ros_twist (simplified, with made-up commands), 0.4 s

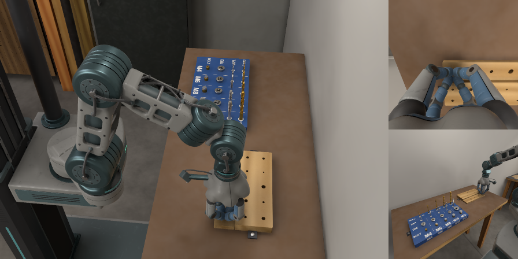R 496 -147 36, 0 1 -100, 70 71 1, 3, tips 0 -11 157, 11 0 157, 0 11 157, -11 0 157. Base. Camera 510 -789 980, -9 70 -71, 99 12 -2

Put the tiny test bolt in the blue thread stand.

twist: {linear: {x: -0.022, y: 0.132, z: 0.082}, angular: {x: -0.01, y: -0.01, z: 0.42}}
gripper: {position: 0.000}
thumb: {thumb_x: 0.000, thumb_y: 0.000, thumb_z: 0.000}
index: {index_x: 0.000, index_y: 0.000, index_z: 0.000}
middle: {middle_x: 0.000, middle_y: 0.000, middle_z: 0.000}
ring: {ring_x: 0.000, ring_y: 0.000, ring_z: 0.000}
cmd_vel: {linear: {x: 0.000, y: 0.000}, angular: {z: 0.000}}
